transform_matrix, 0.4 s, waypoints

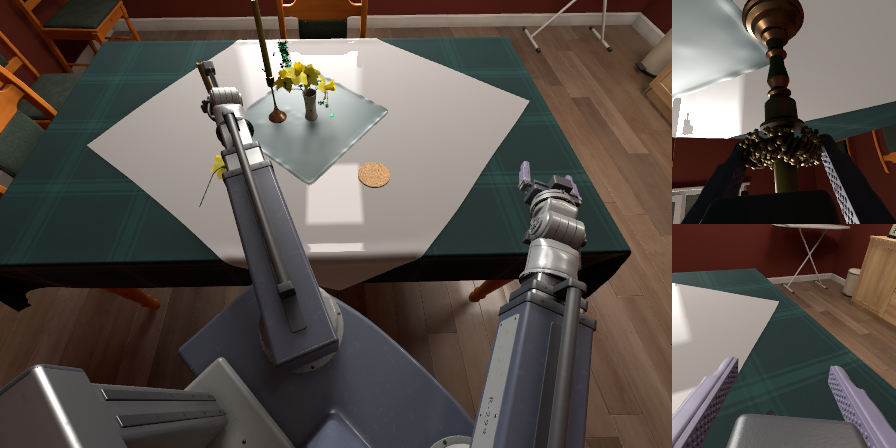R 657 9 962, 90 26 -35, 28 -96 0, 80. L 310 818 908, 22 79 -57, -96 26 0, 60. Camera 9 48 1489, 37 35 -86, 69 -72 0
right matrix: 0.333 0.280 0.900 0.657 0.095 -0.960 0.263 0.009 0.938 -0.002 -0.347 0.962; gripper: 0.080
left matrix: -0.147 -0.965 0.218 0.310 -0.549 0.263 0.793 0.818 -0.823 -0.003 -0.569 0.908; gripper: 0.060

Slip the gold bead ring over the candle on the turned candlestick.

right matrix: 0.327 0.280 0.903 0.657 0.093 -0.960 0.264 0.010 0.940 -0.002 -0.340 0.954
left matrix: -0.146 -0.965 0.218 0.310 -0.544 0.262 0.797 0.817 -0.827 -0.002 -0.563 0.900; gripper: 0.080
